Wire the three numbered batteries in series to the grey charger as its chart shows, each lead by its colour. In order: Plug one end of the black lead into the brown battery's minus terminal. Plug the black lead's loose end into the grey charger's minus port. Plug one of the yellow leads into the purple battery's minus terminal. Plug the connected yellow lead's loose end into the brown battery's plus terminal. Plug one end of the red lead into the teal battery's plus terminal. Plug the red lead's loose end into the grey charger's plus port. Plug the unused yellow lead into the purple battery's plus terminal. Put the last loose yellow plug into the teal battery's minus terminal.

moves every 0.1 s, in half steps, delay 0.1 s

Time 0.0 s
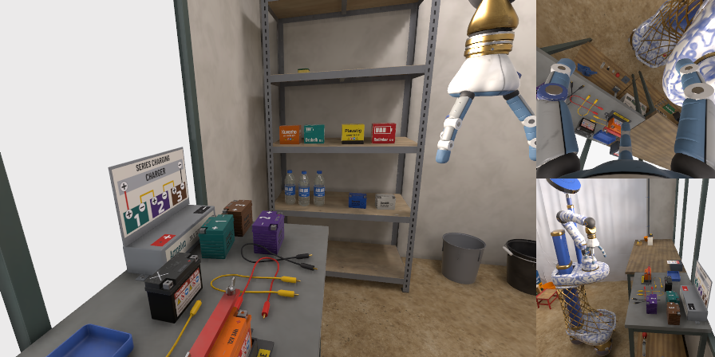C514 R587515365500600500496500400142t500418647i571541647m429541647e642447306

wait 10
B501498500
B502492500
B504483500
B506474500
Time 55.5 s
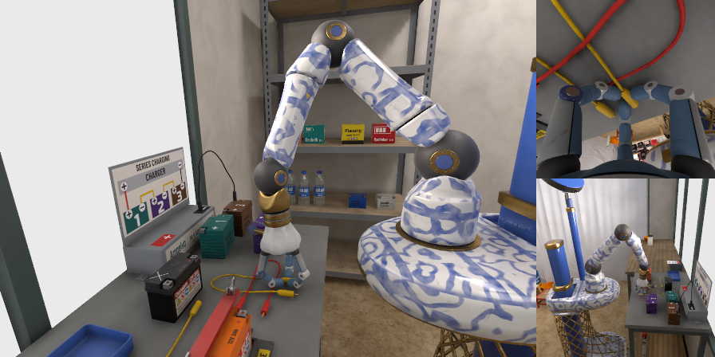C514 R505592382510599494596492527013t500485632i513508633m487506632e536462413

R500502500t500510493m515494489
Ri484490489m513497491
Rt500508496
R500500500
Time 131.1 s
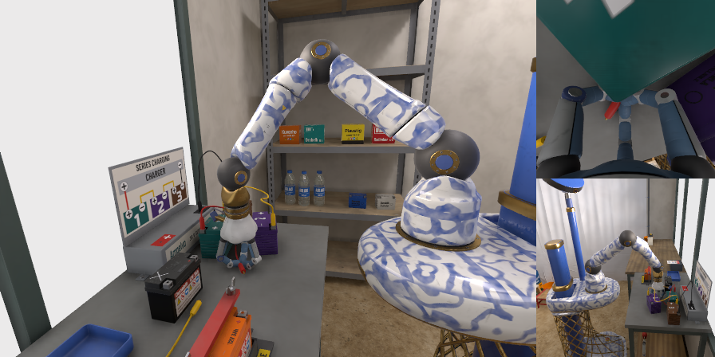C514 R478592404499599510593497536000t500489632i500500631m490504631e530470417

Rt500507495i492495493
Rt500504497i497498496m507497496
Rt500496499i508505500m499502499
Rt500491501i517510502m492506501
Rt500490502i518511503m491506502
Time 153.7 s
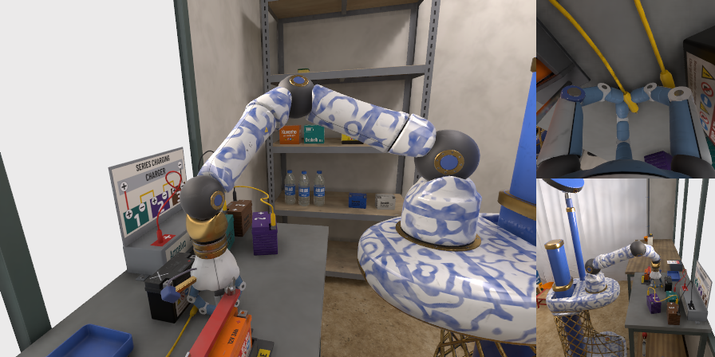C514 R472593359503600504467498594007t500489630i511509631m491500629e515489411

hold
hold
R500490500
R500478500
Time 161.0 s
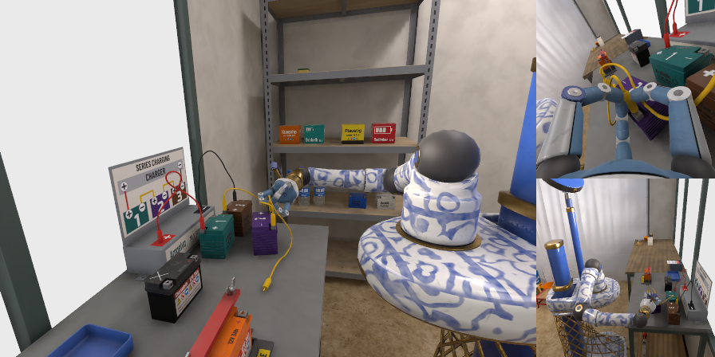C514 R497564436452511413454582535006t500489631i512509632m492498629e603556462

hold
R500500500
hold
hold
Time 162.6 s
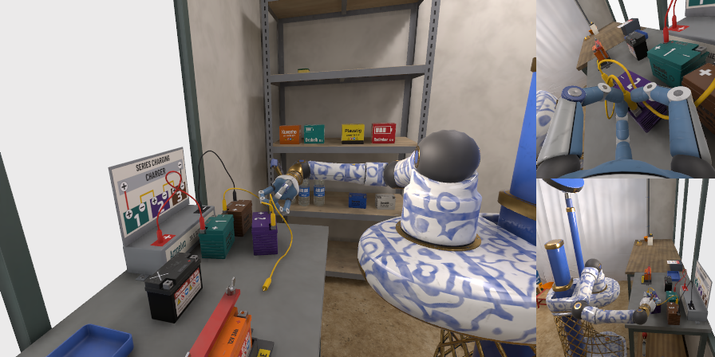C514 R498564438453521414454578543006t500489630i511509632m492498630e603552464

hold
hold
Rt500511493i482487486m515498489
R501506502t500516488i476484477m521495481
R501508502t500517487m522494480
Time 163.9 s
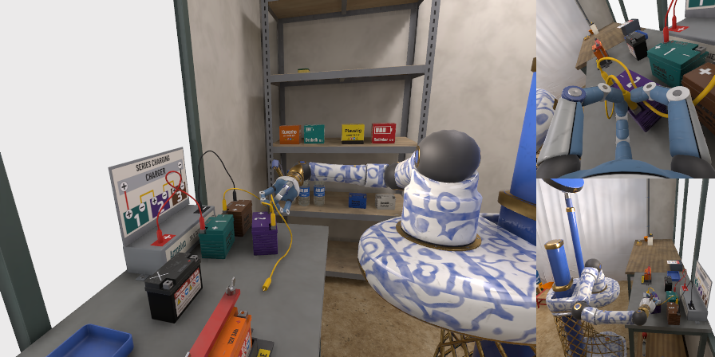C514 R498565438453520414453577543006t500489630i511509632m492498630e604553463

R500506500502500496500
R500508500503500500500
R502510499
R500510500501500502500
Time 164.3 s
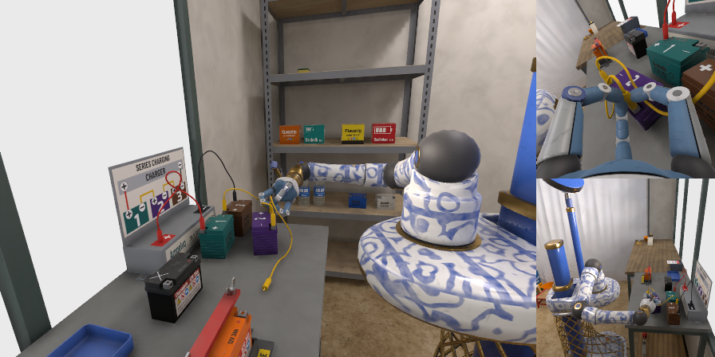C514 R498566438453521414455578544006t500489630i511509632m492498630e603553463

R500512500
hold
hold
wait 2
R500498500t500515489i477485479m518494482
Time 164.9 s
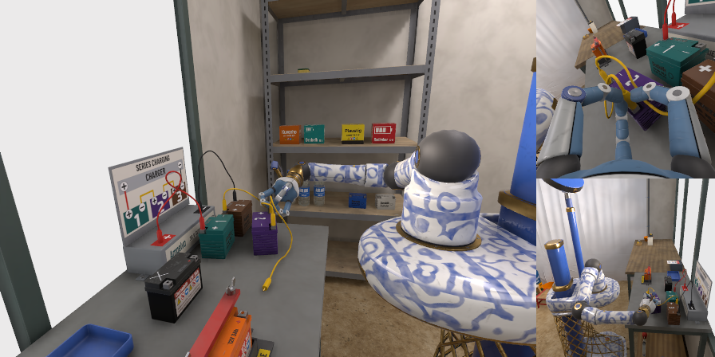C514 R498566438453521414454577544006t500489630i511508632m492497630e603553463

R500496500t500506496i488491490m507499493
R501494502t500494501i502499499m493507501
R503492503t500489503i508502501m488510503
R508488509t500488503i509501501m487512504
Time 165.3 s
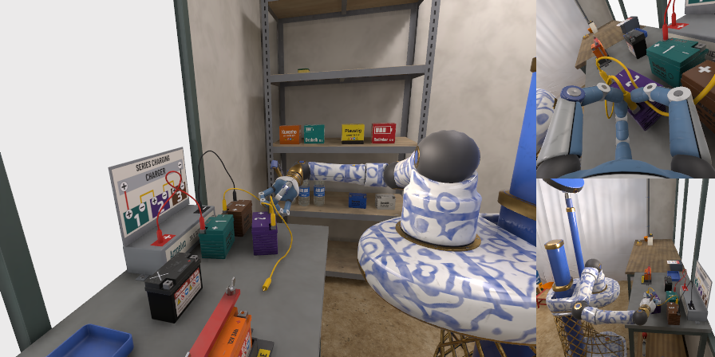C514 R498565438453521414454577544010t500487631i512510632m489499629e604553463

R511484517500500497500t500492502i508502501m491512503
R510472518500502490500t500498500i503501500m498506501
R509458514501504479500m501502500
R507438502504510461500i499500500
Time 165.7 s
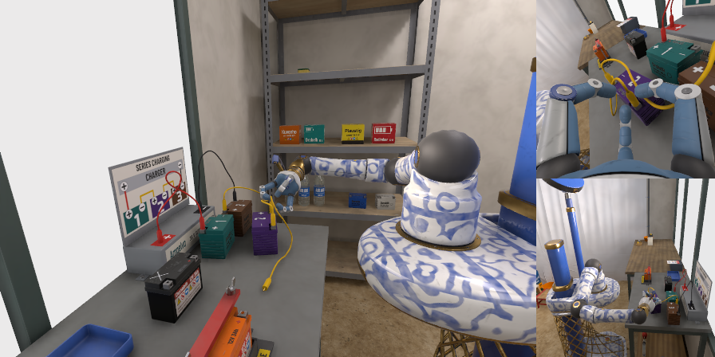C514 R500561441453523415459580544029t500477633i520511633m480512633e604549464

R504426492505516444500t500501500e509392521
R501422479507522430500e498386517
R497426468507528427500
R494430458510534427500e490374500
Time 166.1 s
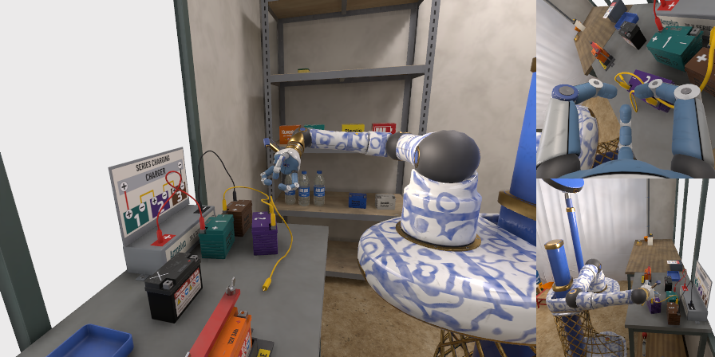C514 R501546439458545421500587550027t500478633i519511633m481511633e606529468

R495436450511538429500e479386494
R494448445512542433500e473380483
R493458441513546434500e467374473
R492466434516550438500e461376462
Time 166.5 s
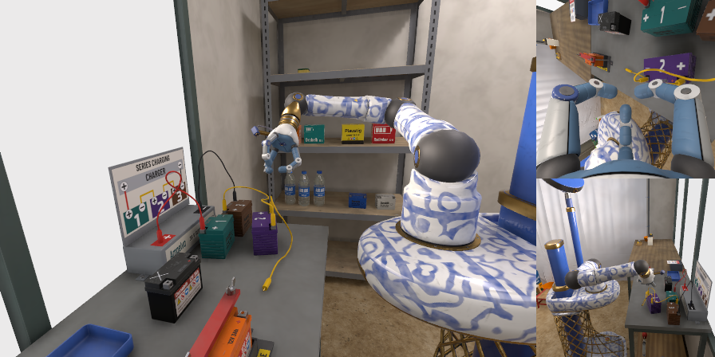C514 R500535429467570437554569548027t500479633i519511633m481511633e602503467

R492474431518554441500e454378450
R491486427519558445500e448388444
R492496424522560451500e442398436
R490510422524562454500e432410434
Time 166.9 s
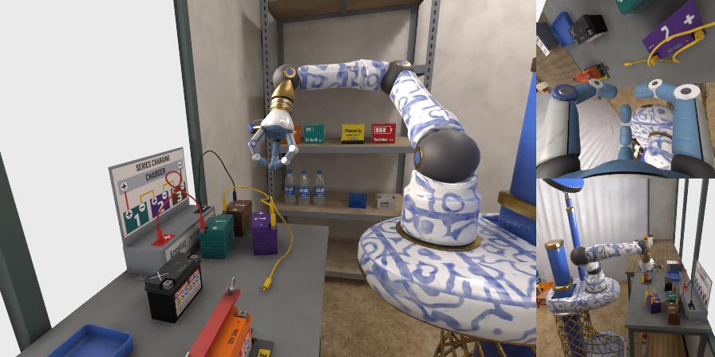C514 R498531415480588457591533525027t500479633i519511633m481511633e592478457

R491524420525562458500e425412419
R492542421528562464500e421420407
R493556420529560469500e412442412
R493572423526552476500e408466423
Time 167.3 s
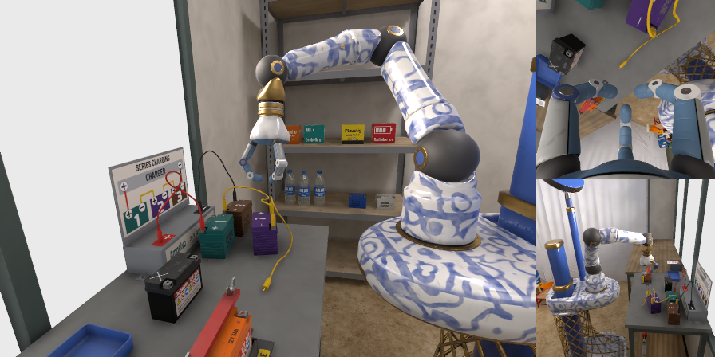C514 R497537398493598481599504486027t500479633i519511633m481511633e577459441

R492586431521542485500e408484433
R494598440512524493500
R496604449
R498602463
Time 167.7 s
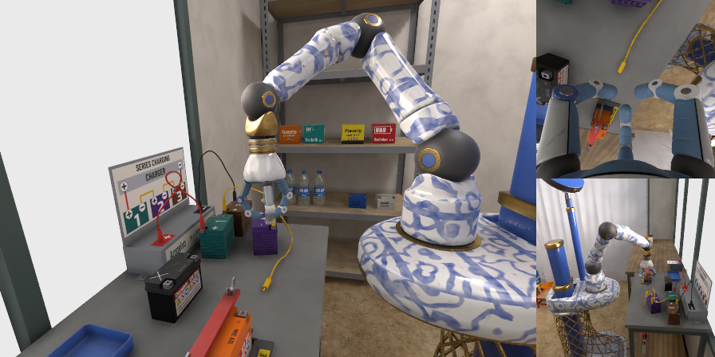C514 R495554386501600494593497462027t500479633i519511633m481511633e558456427

R500596474500500503500
R500578484
R502558490
R502540496500500500500
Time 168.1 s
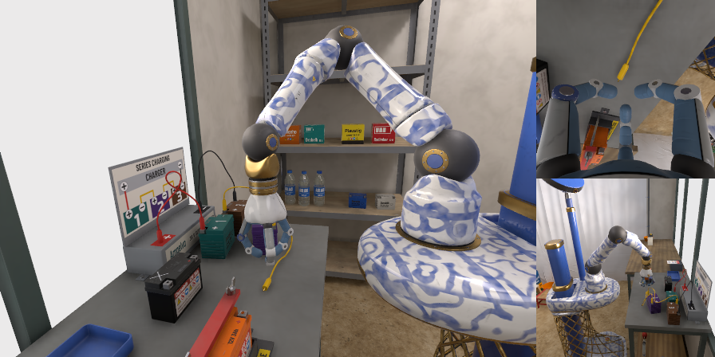C514 R495575380501600494592497462027t500479633i519511633m481511633e545462425

R500530497
hold
R500504500
hold
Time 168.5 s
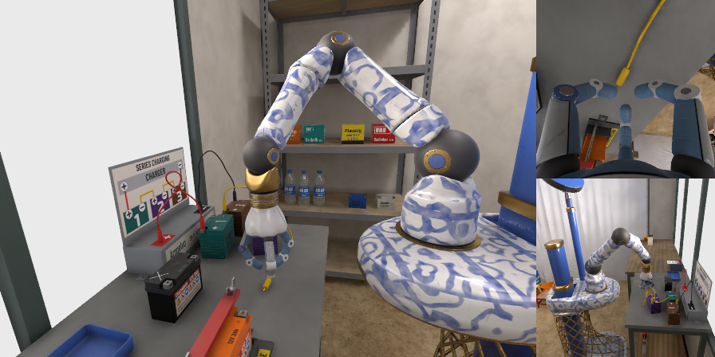C514 R495580379501600494592496462027t500479633i519511633m481511633e540465425

hold
R499510506500498500500
R500520510501494502500
R501532514501490502500
R500538513500488503500
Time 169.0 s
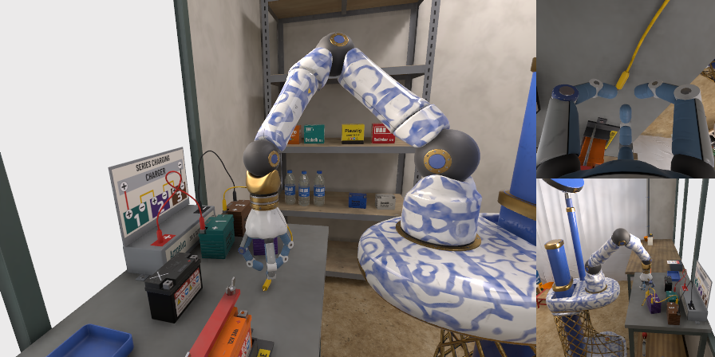C514 R495582380501600494593497463027t500479633i519511633m481511633e540466425

R502536509
R503530503
R501520502
R500516500
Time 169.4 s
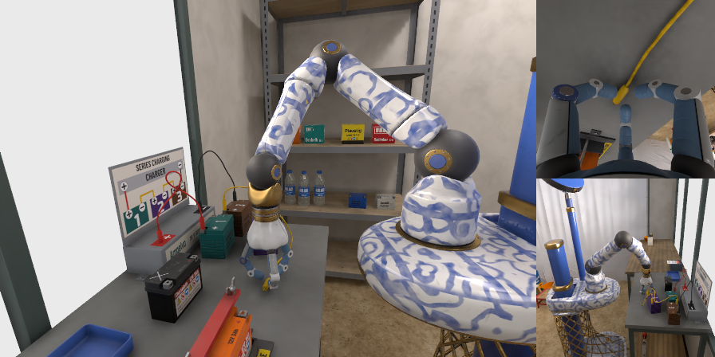C514 R496590382500600494595498468027t500479633i519511633m481511633e537470426

R499512498
R500508500
hold
R500504500
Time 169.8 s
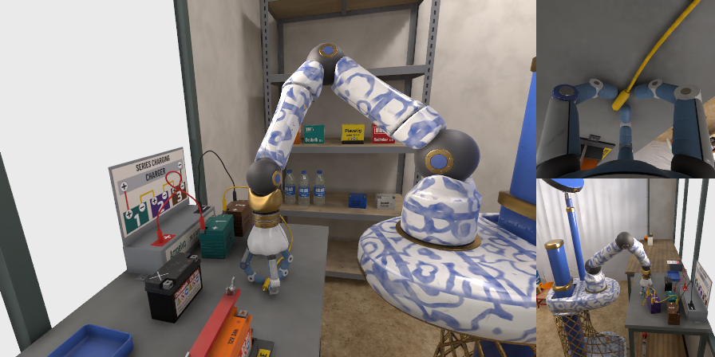C514 R495592382500600494595498468027t500479632i518511632m481511633e535471426

hold
hold
R500502500t500504501i496497501m505497500
hold
Rt500504500
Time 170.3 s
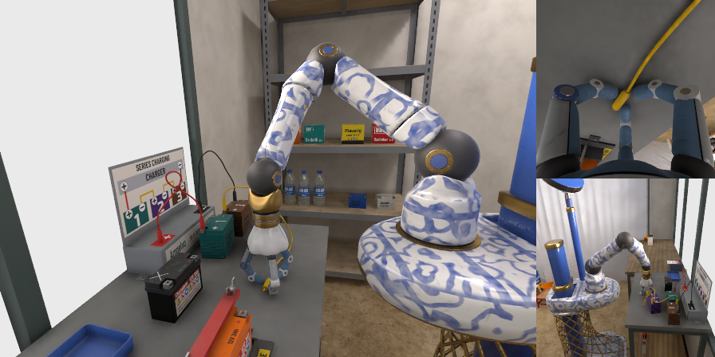C514 R495592382500600494595498468023t500481633i517510632m483510633e535471426

R500500500t500504500i496497500m505497500
Ri496497500m505497500
Rt500499500i496498500m502499499
R501502502t500502499i496498498m504497497
